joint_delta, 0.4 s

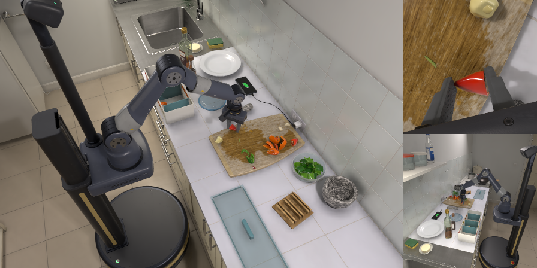R joints 4 51 72 0 57 -44, 590 -32 57, 0 0 -100, -65 76 0, 39. Torso joints 580. Base. Camera 118 -925 1226, 21 60 -77, 93 -37 -4

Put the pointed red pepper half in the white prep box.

R499443478500580501496
